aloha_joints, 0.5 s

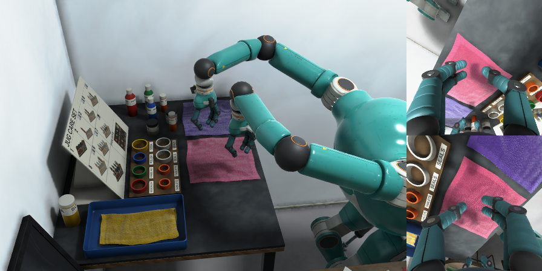R joints 136 74 -91 85 -72 92 8, 583 -269 126, 1 0 -100, -85 -52 -1, 27, tips 0 -23 145, 12 21 146, -12 22 146. L joints 142 28 -82 77 -69 91 111, 485 -100 128, 0 0 -100, 85 52 0, 27, tips 0 22 145, 12 -22 147, -12 -21 147. Torso joints 305. Base. Camera 717 1055 1110, -7 -79 -61, -99 11 -3
[2.480, 0.493, -1.431, 1.342, -1.210, 1.590, 1.930, 0.21, 0.000, 0.022, 0.145, 0.012, -0.022, 0.147, -0.012, -0.021, 0.147, 2.372, 1.300, -1.587, 1.481, -1.252, 1.613, 0.133, 0.21, 0.000, -0.023, 0.145, 0.012, 0.021, 0.146, -0.012, 0.022, 0.146, 0.305, 0.000, 0.000, 0.000]

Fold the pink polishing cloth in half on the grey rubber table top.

[2.457, 0.508, -1.405, 1.452, -1.236, 1.576, 1.758, 0.21, 0.000, 0.022, 0.145, 0.012, -0.022, 0.147, -0.012, -0.022, 0.147, 2.409, 1.497, -1.631, 1.777, -1.235, 1.578, 0.477, 0.21, 0.000, -0.023, 0.145, 0.012, 0.021, 0.146, -0.012, 0.022, 0.146, 0.306, 0.000, 0.000, 0.000]
